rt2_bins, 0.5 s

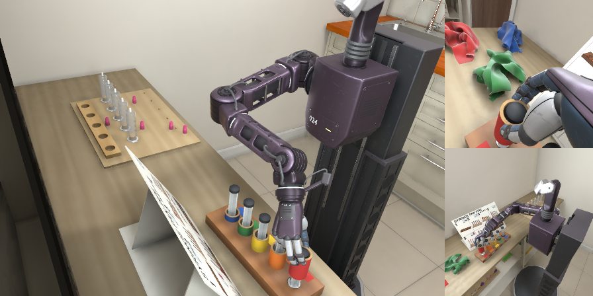R 412 271 137, -22 36 -91, 84 55 1, 34, tips 13 16 104, 19 62 105, 6 63 105, -9 36 47, -18 35 43. Base. Camera 874 613 765, -46 -69 -56, -85 52 6

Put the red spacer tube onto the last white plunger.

0 128 128 105 128 128 128 195 128 128 128 128 128 128 128 128 128 128 128 128 128 128 128 128 128 128
